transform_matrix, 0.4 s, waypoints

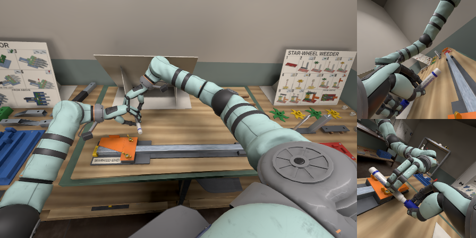R 550 -138 119, -20 26 -95, 19 96 22, 14, tips 13 25 104, 18 52 106, 4 53 105. L 484 -124 129, -24 -55 -80, 4 82 -57, 9, tips 13 -27 104, 19 -48 105, 4 -49 105. Base. Head -33 44. Camera 116 -47 550, 53 -40 -75, -55 -84 6
right matrix: -0.960 0.195 -0.201 0.550 0.141 0.956 0.256 -0.138 0.243 0.217 -0.945 0.119; gripper: 0.014; thumb: 0.013 0.025 0.104; index: 0.018 0.052 0.106; middle: 0.004 0.053 0.105
left matrix: -0.970 0.044 -0.237 0.484 0.171 0.818 -0.549 -0.124 0.170 -0.574 -0.801 0.129; gripper: 0.009; thumb: 0.013 -0.027 0.104; index: 0.019 -0.048 0.105; middle: 0.004 -0.049 0.105
base: 0.000 0.000 0.000
head: -0.581 0.761

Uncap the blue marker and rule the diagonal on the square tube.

right matrix: -0.958 0.203 -0.204 0.557 0.148 0.955 0.257 -0.139 0.247 0.216 -0.945 0.118; gripper: 0.000; thumb: 0.015 0.043 0.098; index: 0.017 0.038 0.100; middle: 0.004 0.045 0.102
left matrix: -0.967 -0.039 -0.250 0.457 0.125 0.785 -0.607 -0.111 0.220 -0.618 -0.754 0.137; gripper: 0.000; thumb: 0.016 -0.044 0.098; index: 0.017 -0.038 0.101; middle: 0.004 -0.041 0.101
head: -0.579 0.760
